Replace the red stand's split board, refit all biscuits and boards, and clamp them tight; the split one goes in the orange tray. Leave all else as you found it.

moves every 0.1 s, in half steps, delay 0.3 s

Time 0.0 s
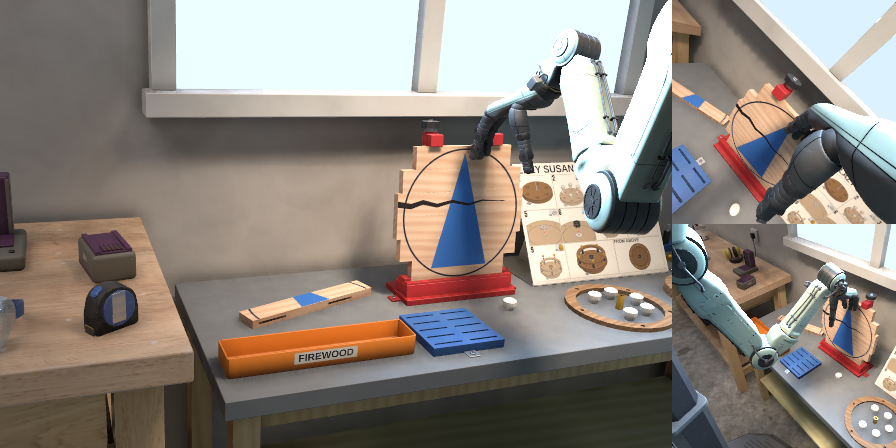C518 R588578615500600500438500579115t519487648i527625649m505626650r484626645e617574527

hold
R507500489
R520500474
R532500459
R542500447
R539500449
R529500462
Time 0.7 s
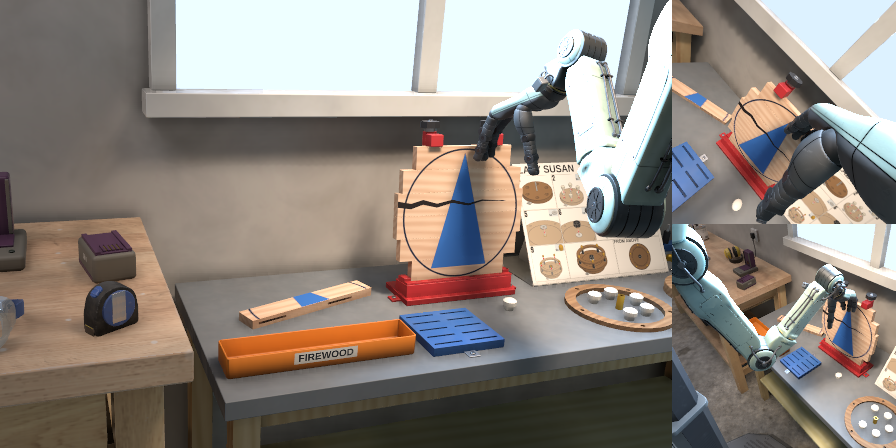C518 R591578611500600500438500579115t519487648i527625649m505626650r484626645e618575525

R518500480
R506500493
hold
hold
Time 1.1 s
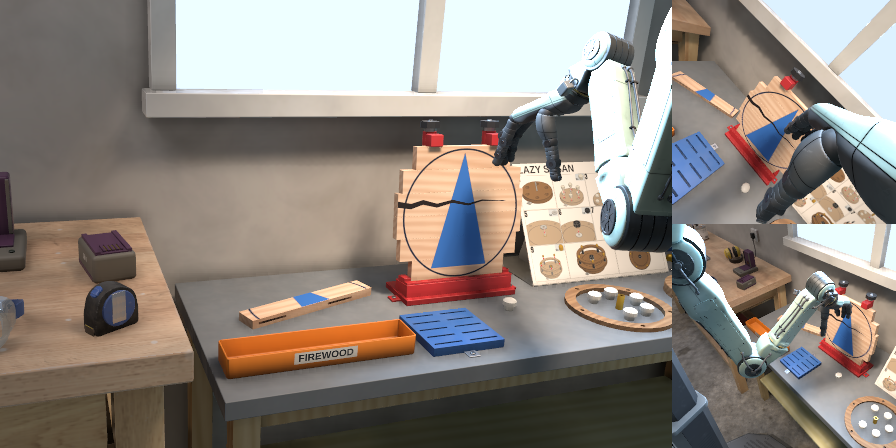C518 R598578602500600501438499579115t519487648i527625649m505626650r484626645e620578517

R500500500
B495500501
B483500504
B470500507
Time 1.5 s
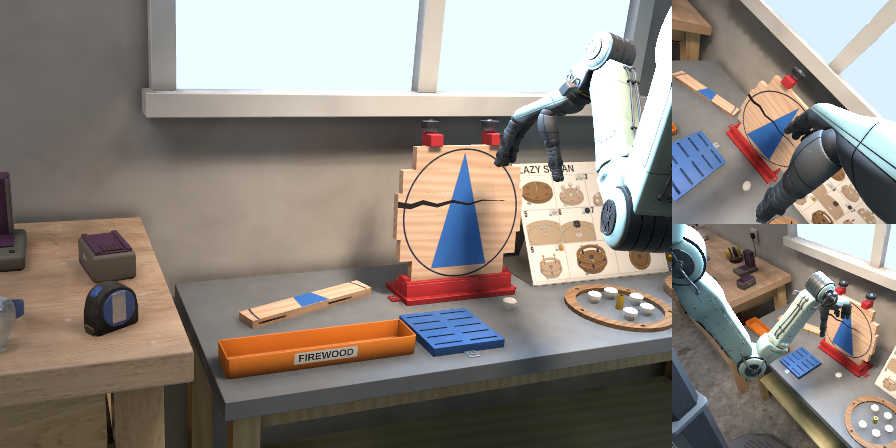C518 R599578601500600500438500579115t519487648i527625649m505626650r484626645e620578516

B463500508
B465500508
B475500506
hold
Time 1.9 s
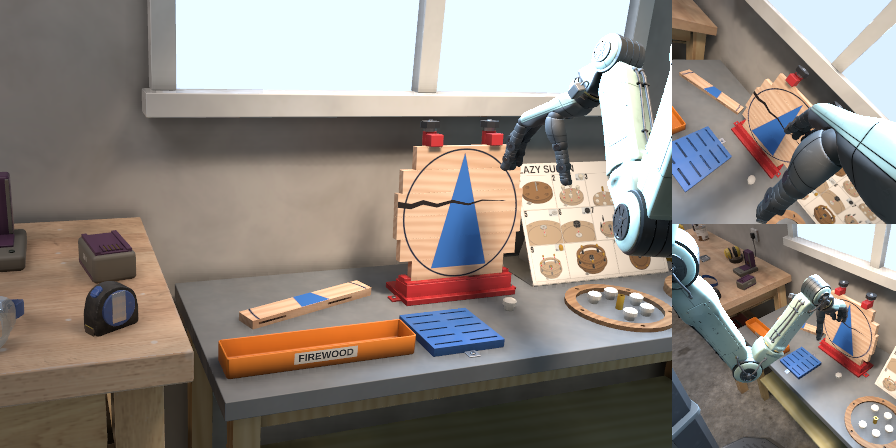C518 R601578596501600499438501578115t519487648i527625649m505626650r484626645e624578511

hold
hold
hold
hold
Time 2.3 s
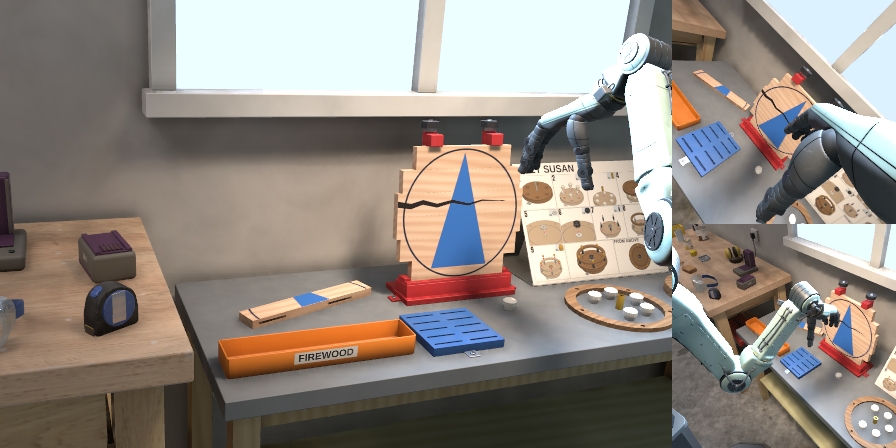C518 R607577585500600501436499577115t519487648i527625649m505626650r484626645e631578502

hold
hold
hold
hold
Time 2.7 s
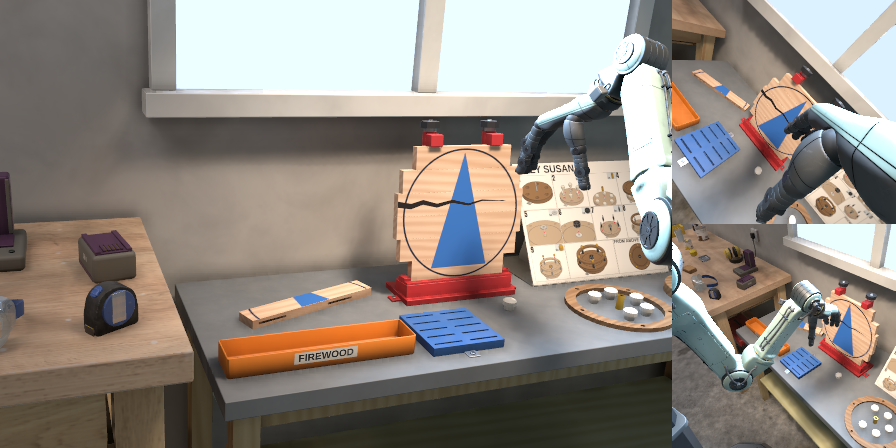C518 R607577586500600500436500577115t519487648i527625649m505626650r484626645e630578502

hold
hold
Ri501500500r500497500
Ri502500500m501500500r500471500
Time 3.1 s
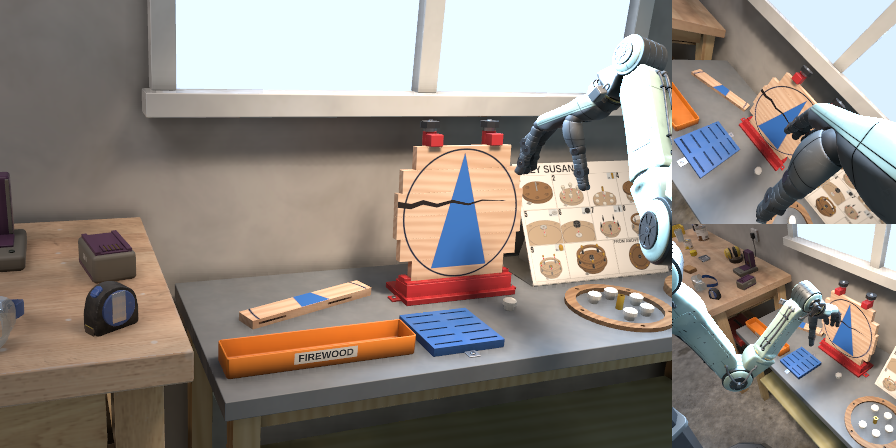C518 R606578587500600500436500577115t519487648i527625649m505626650r484626645e630578502

Ri503500500m502500500r501436480
Rm503500500r502432450
Rr503458443
Rr502487461
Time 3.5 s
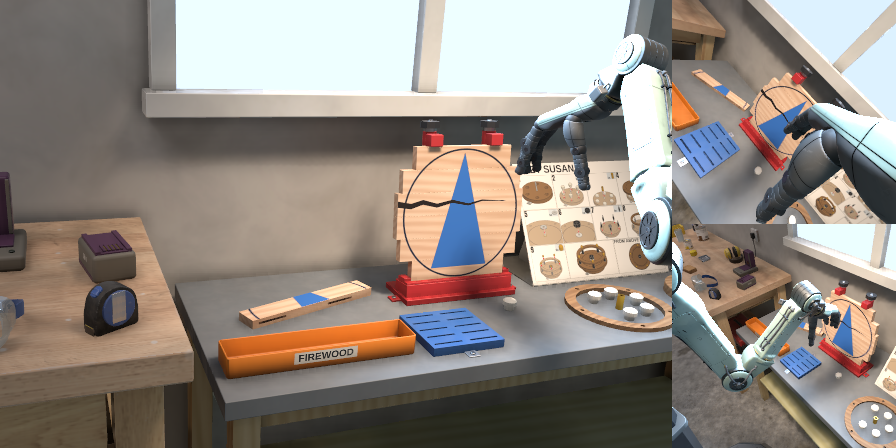C518 R606578586500600500436500577115t519487648i528625649m505626650r484617646e630578502

hold
Rr500499493
R499498502500502500500t500502501i500496501m500498500r500500495
R497492511500508500500t500505501i500492501m500494500
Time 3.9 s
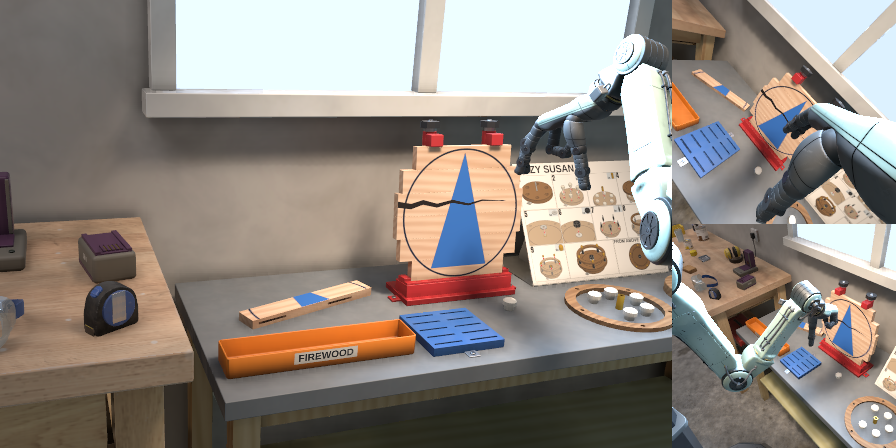C518 R606578586500600500436500577115t519487647i530625649m508626650r487548586e630578502

R494486525499516498500t500508501i500490500m500491500
R490478539499524498500t500511501i500490500m500490500
R487472548499530498500t500510501i500490500m500490500
R486470552499534498500i500490500m500490500
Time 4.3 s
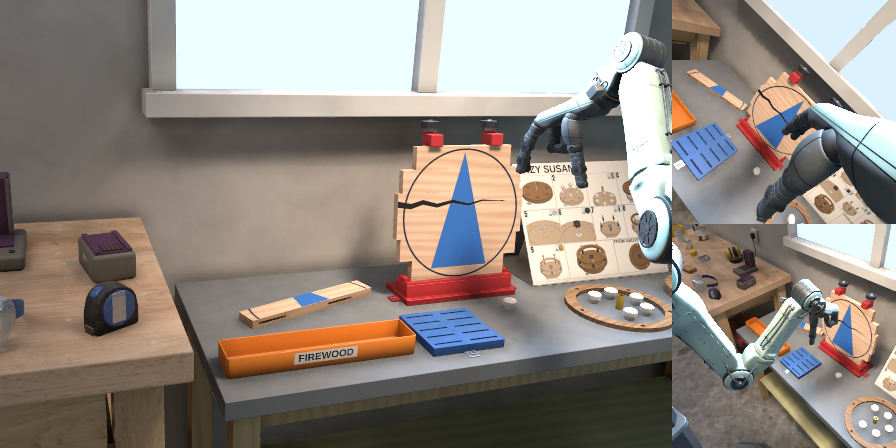C518 R606577588500600500440500580111t520490648i530618650m508621650r487548580e630577503

R486470552499534498500t500504498i500489500m500489500
R486468552499534498500t500503498i500490500m500489500
R486468554499534498500t500506499i500490500m500489500
R488468555499534496500t500508500i500495500m500495500
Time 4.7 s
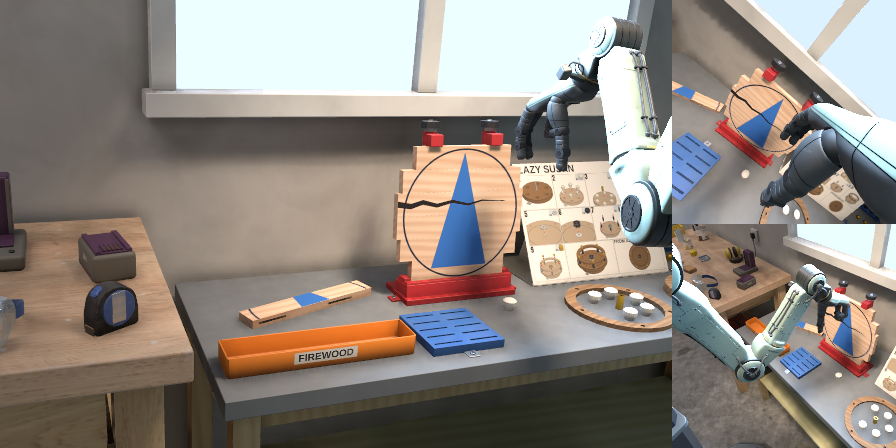C518 R603570599502600498460503592085t520502650i530605650m508608650r487548580e627574513

R488470555499534496500t500510500i500497500m500495500
R486468554499534498500t500511500m500496500
R486468554499534498500t500503500i500497500
R484470558499534496500t501515499i500491499m500491498r500501497
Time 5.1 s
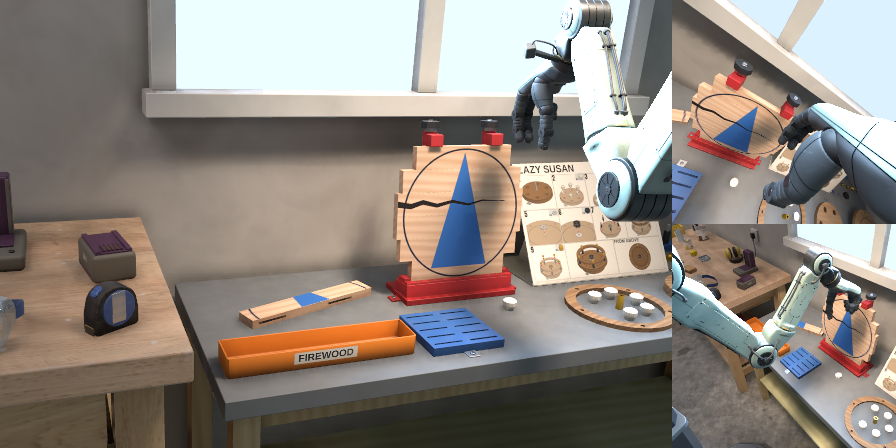C518 R601563611503600495486505599067t520509649i530594650m508597650r487548580e621568526

R483470564499534496500t500501500i501500500m500499500r500501500
R479468575501534496500t500504500i501500500m500499500
R474470584501532498500t499496500i500505500m500504501r500500502
R474474584499528498500
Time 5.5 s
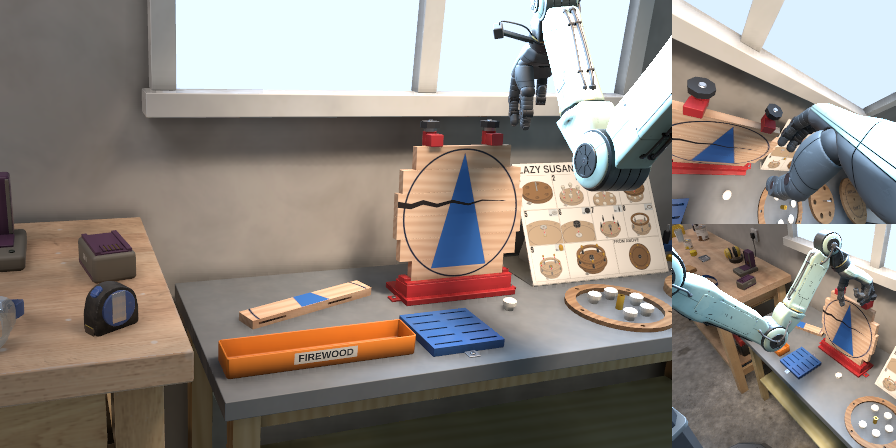C518 R598558622504600493509507599053t520518649i530590650m508591649r487548579e614559538

R476478578501524498500
R481484561502518499500
R488490540502510499500
R495496517
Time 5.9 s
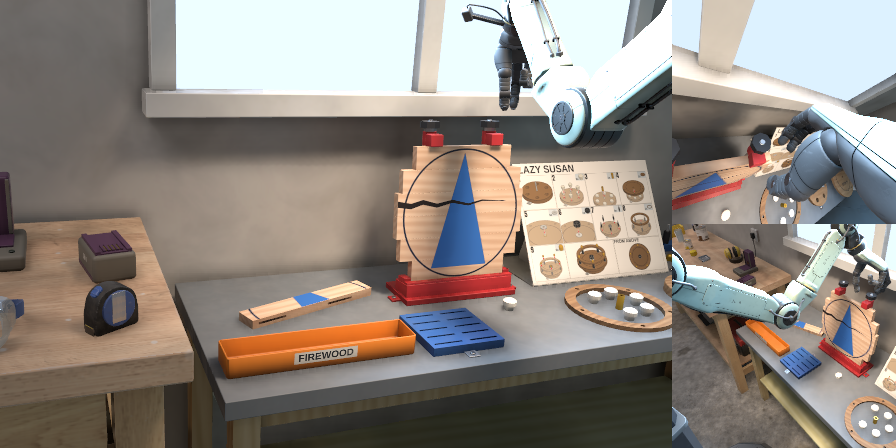C518 R592550641504599490536508593054t519519649i531593650m508593650r487549580e606545551

R499498504
R500500500502500501500
hold
R500502500500502500500
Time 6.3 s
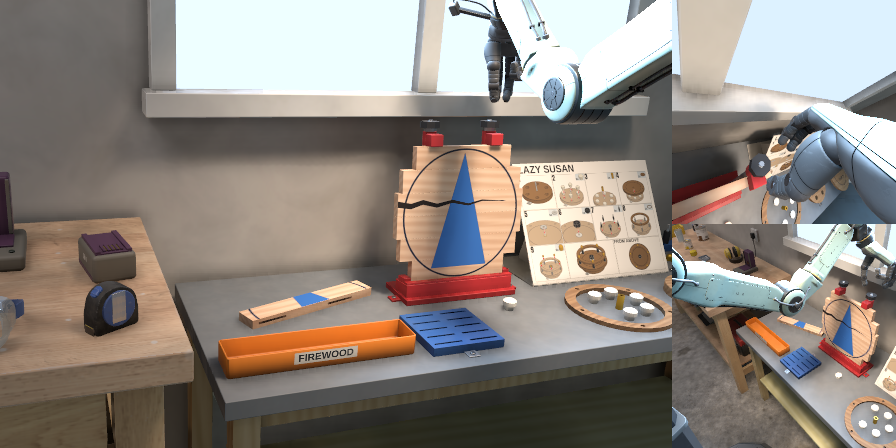C518 R590549649504599490542508590055t519519648i531593650m508593650r487549580e603536558

R498508501501510498500
R494514500501516498500
R491518501501522498500
R493520502501526496500
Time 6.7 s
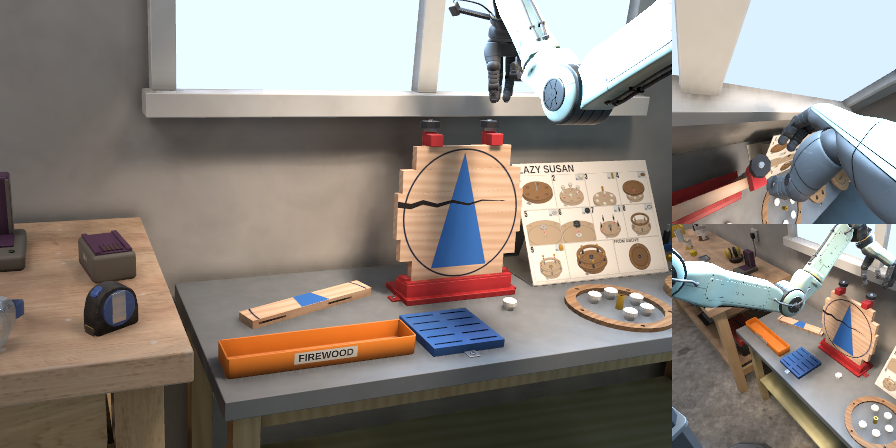C518 R590549649504599490544507589055t519519648i531593650m508593650r487549580e603536557

R493520502501526496500
R493520502501526498500
R494526500501524498500
R496532499501520496500
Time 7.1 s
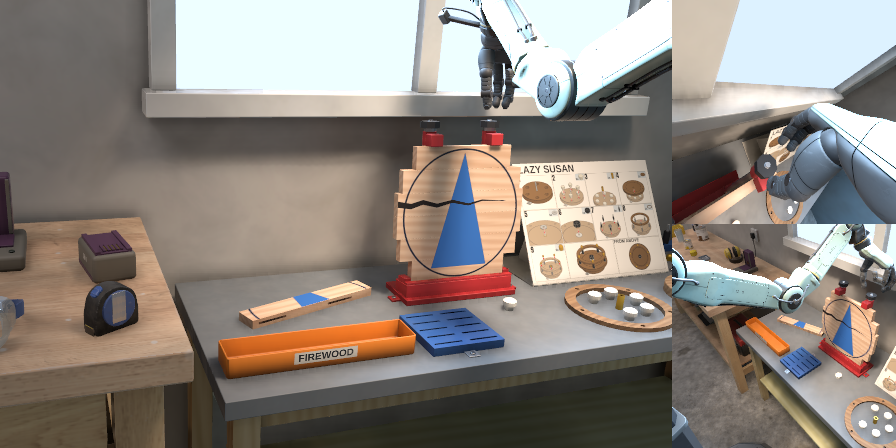C518 R588552649504599490557506582055t519519648i531593650m508593650r487549580e600535557

R498538499501512498500
R499536498
R501522496
R501506498
